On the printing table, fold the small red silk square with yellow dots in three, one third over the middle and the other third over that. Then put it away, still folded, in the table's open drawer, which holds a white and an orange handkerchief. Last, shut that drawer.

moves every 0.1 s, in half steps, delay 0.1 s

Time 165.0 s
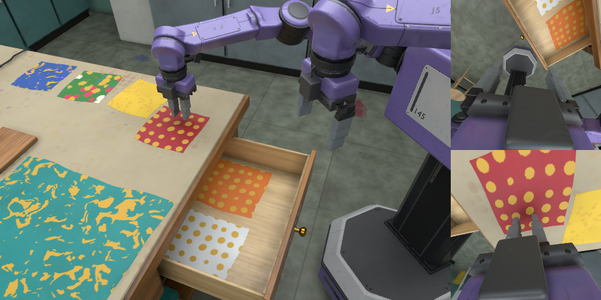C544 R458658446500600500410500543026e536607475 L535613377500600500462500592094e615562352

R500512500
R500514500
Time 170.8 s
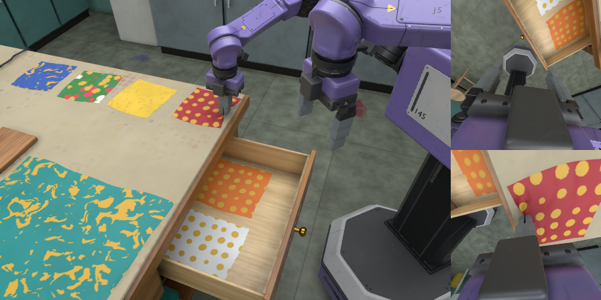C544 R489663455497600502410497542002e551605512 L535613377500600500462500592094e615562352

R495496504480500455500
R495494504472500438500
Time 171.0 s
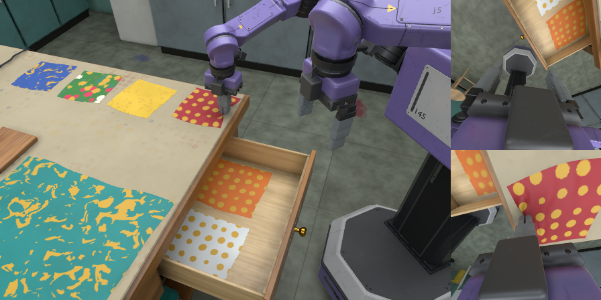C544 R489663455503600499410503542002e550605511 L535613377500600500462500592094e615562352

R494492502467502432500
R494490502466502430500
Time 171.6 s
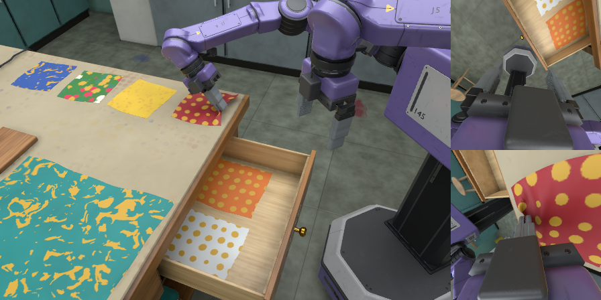C544 R487661456556579475429561534002e538610487 L535613377500600500462500592094e616562352

R477488506501500507500
R471494512506500518500
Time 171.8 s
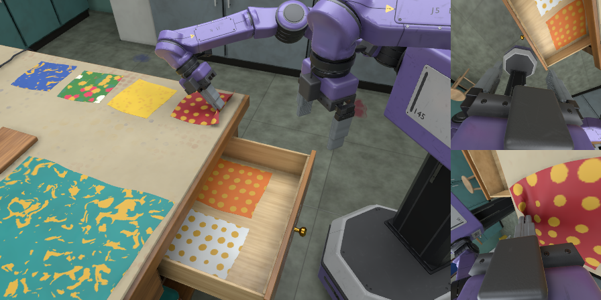C544 R485660456557578474429562534002e537610485 L535613377500600500462500592094e616562352

R467496516510500523500
R462498517511500524500
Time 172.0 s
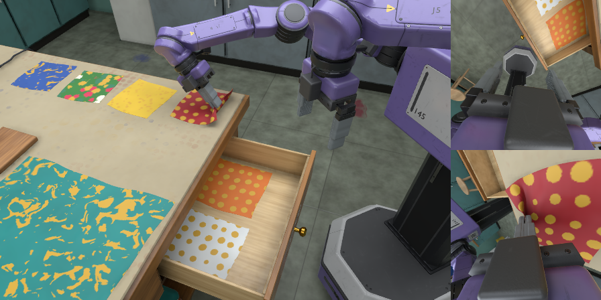C544 R483659457552582475426558535002e537610484 L535613377500600500462500592094e615562352

R461500518513500526500
R462502520513500526500
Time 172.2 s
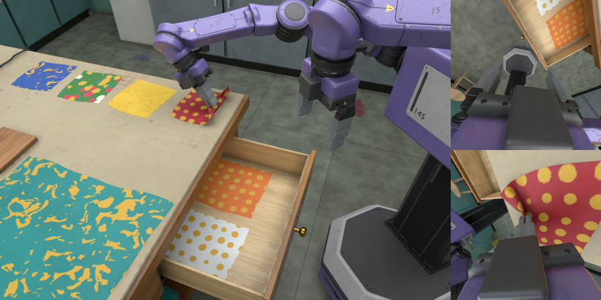C544 R480659459546586478422551537002e537609484 L535613377500600500462500592094e615562352

R464506518511500524500
R468508518511500524500
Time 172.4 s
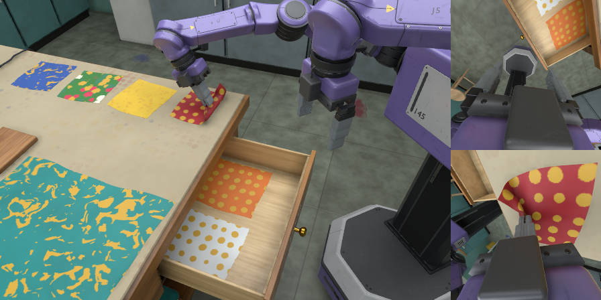C544 R476659460540590481419544538002e537609484 L535613377500600500462500592094e615562352

R473510514514500527500
R480510510518500536500
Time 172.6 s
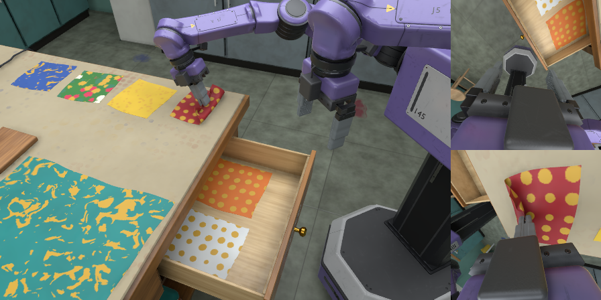C544 R474660462534593484416537539002e538608485 L535613377500600500462500592094e615562352

R487508506523500545512
R492504503523500548500
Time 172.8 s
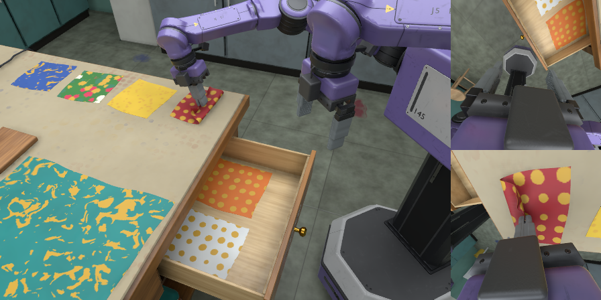C544 R472662463521597491412522542002e541605493 L535613377500600500462500592094e615562352

R493500501520500545516
R488496501514500534500
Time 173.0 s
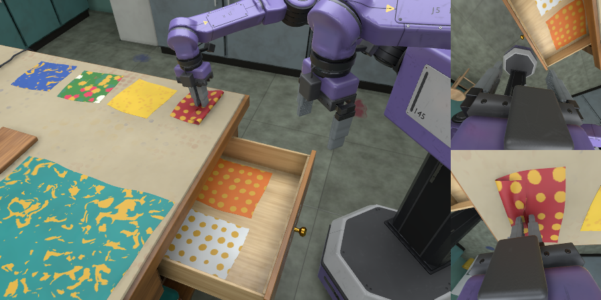C544 R471662463510599496410511542018e542604497 L535613377500600500462500592094e615562352

R485496504509500521500
R477494510
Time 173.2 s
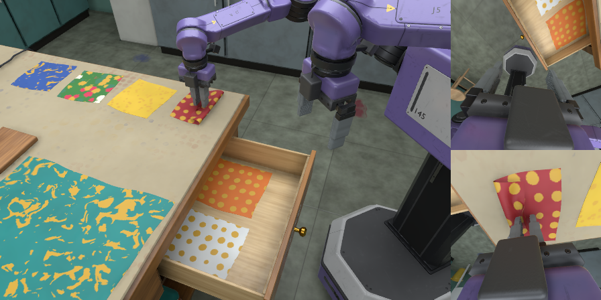C544 R470661463499600501410498543018e545603502 L535613377500600500462500592094e615562352

R473494514502500503508
R468484515500500500500
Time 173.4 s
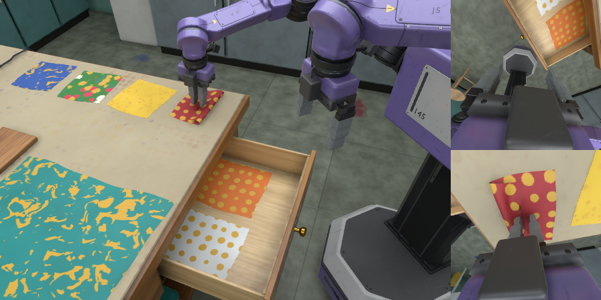C544 R468661464497600501410497543026e545603501 L535613377500600500462500592094e615562352

R468476515498500497500
R462474520497500492500
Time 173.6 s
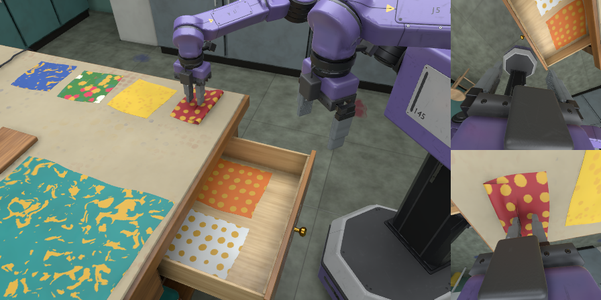C544 R465659466498600501410498543026e543603498 L535613377500600500462500592094e615562352

R459480525495500491500
R460490524497500492500
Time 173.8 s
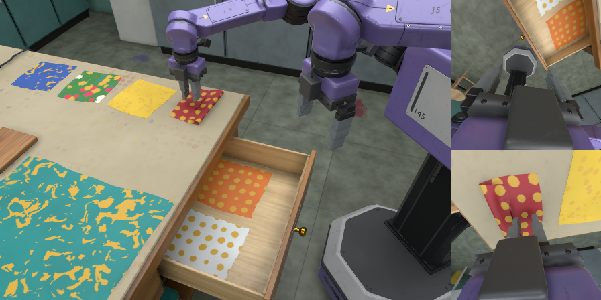C544 R462657468501600500410501543026e541603493 L535613377500600500462500592094e616562352

R468496518498500494500
R482500509
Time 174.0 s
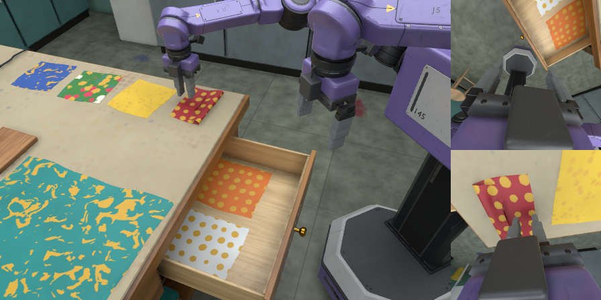C544 R459657469502600499410503543026e540604490 L535613377500600500462500592094e616562352

hold
hold
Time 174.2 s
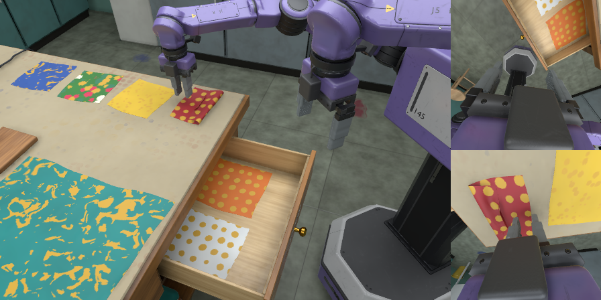C544 R458657470504600499410504543026e538606485 L535613377500600500462500592094e615562352

hold
hold
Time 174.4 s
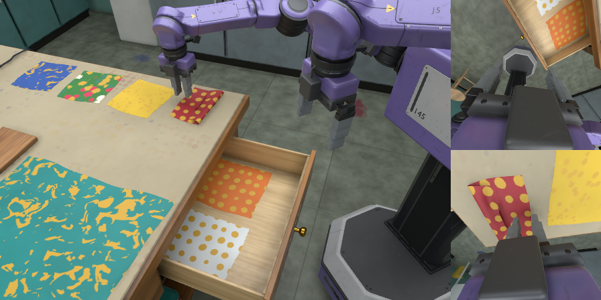C544 R458657470504600499410504543026e538606485 L535613377500600500462500592094e615562352

R496512501
R493524501
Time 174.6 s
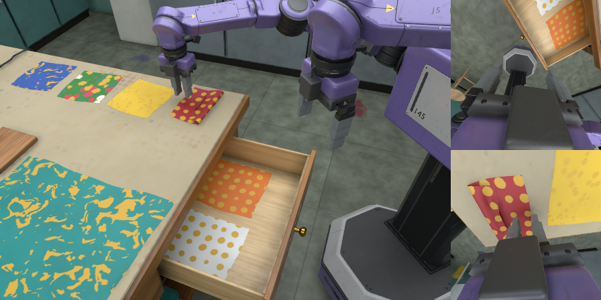C544 R457657470503600499410504543026e538606485 L535613377500600500462500592094e615562352

R493532501
R496530501
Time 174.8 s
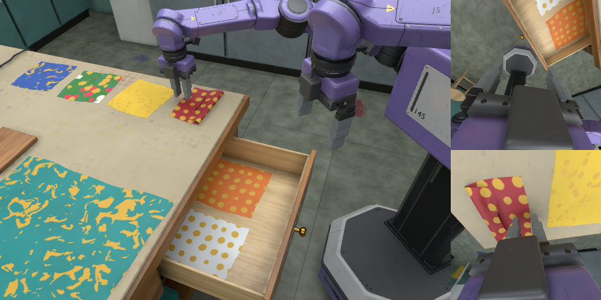C544 R457659470503600499410504543026e538607485 L535613377500600500462500592094e615562352

R500524500
R502520499
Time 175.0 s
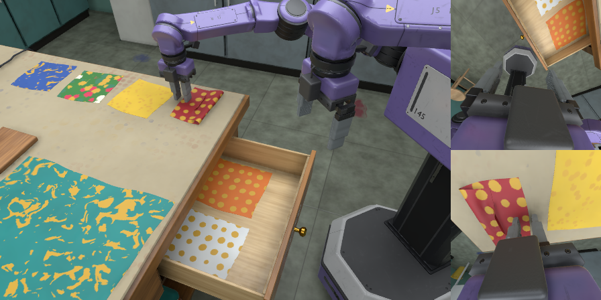C544 R456662470504600499410504543026e537608484 L535613377500600500462500592094e615562352

hold
R502506499498500501491
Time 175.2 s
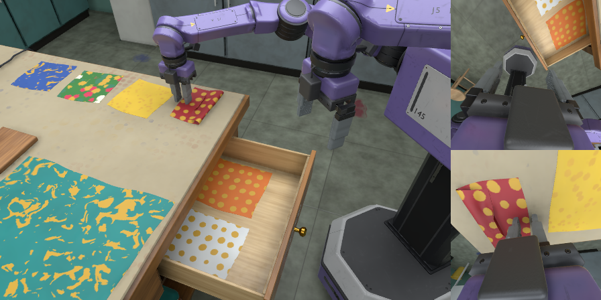C544 R457663470503600499410503543026e537609485 L535613377500600500462500592094e615562352

R504506499
R506506498499500498483
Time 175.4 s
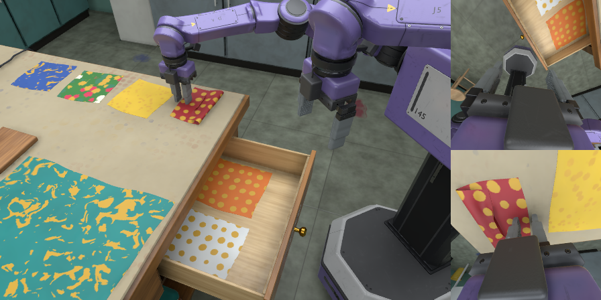C544 R457663470503600498410503543017e538609485 L535613377500600500462500592094e615562352

hold
R503506498502500499495
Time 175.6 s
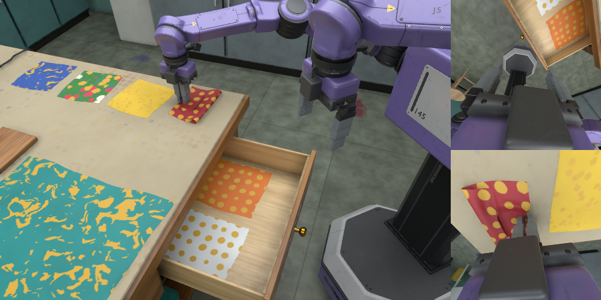C544 R457663470503600498410503543009e538608487 L535613377500600500462500592094e615562352

R503506498
R503506498502500503500
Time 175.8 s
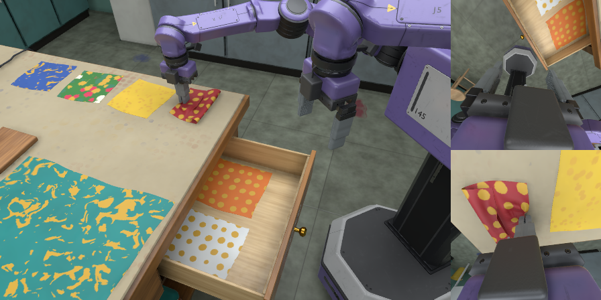C544 R458663470503600499410503543002e538608487 L535613377500600500462500592094e615562352

R503504500509500518500
R503498500518500536500
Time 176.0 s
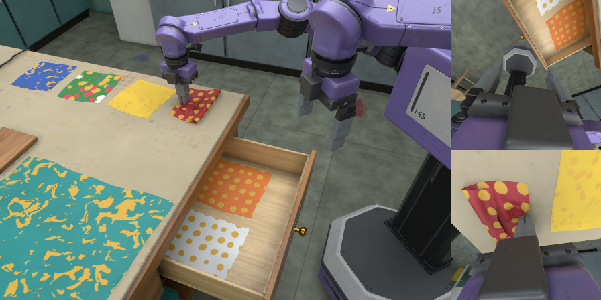C544 R458663470502600499410502543002e538608487 L535613377500600500462500592094e615562352

R504496499526500553500
R504492499531500562500
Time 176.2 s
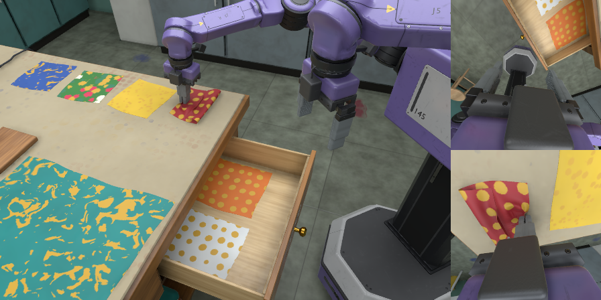C544 R458663470491599505410490543002e541606494 L535613376500600500462500592094e615562352

R505492496532498566500
R506490495532498566500
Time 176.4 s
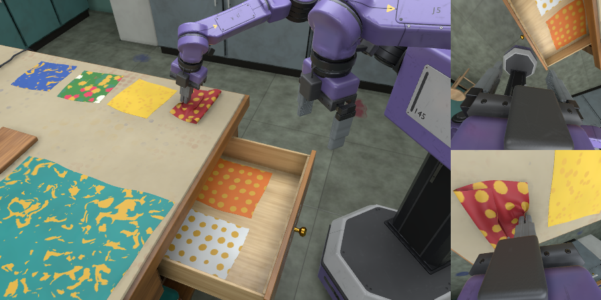C544 R458662470473595514414470541002e545604502 L535613377500600500462500592094e615562352

R508488491528498562500
R513488490525498554500
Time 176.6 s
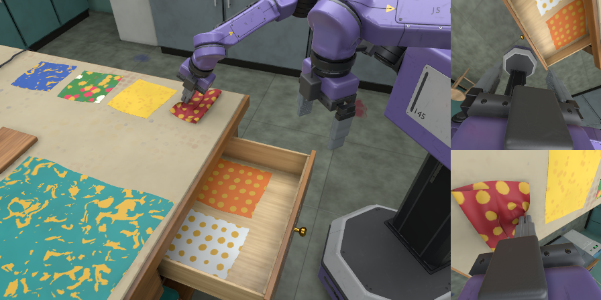C544 R459661469451584524424446536002e550603509 L535613377500600500462500592094e615562352

R519490488518498542500
R524492486512500529500
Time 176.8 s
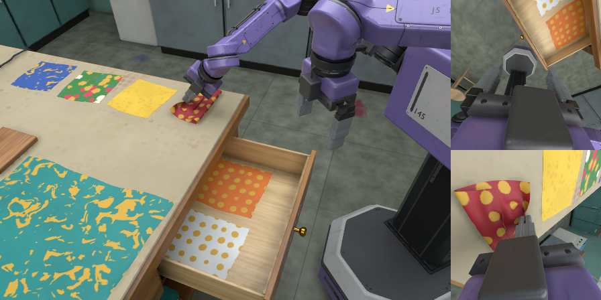C544 R460660469440575528432434532002e551603511 L535613377500600500462500592094e615562352

R529494485508500517500
R530494484
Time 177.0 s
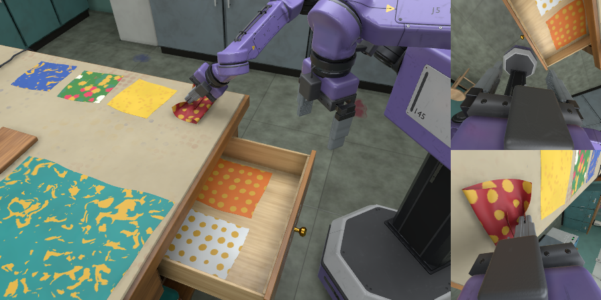C544 R462660468436571530436430530002e552603512 L535613377500600500462500592094e615562352

R533494484
R535494483
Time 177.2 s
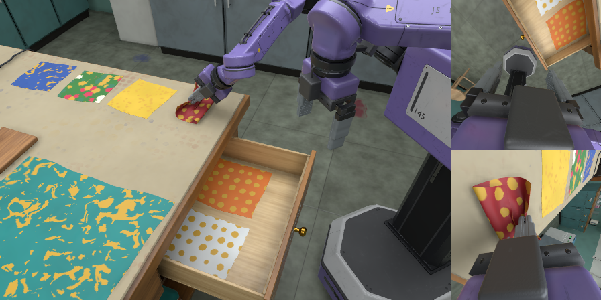C544 R465659466435569531437428529002e552602513 L535613377500600500462500592094e615562352

R538494483500500497500
R536496482498500494500
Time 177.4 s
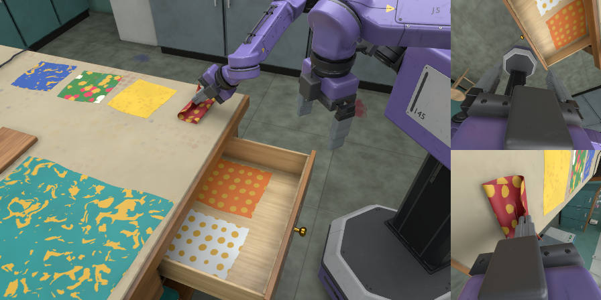C544 R467659465435569531437428529002e553602513 L535613377500600500462500592094e615562352

R535496483494502489500
R533500484492500483500
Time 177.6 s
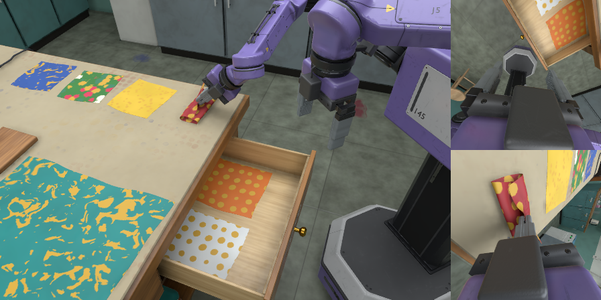C544 R471658463436571530436430530002e554601514 L535613377500600500462500592094e615562352

R526500487490500477500
R518500491486500473510
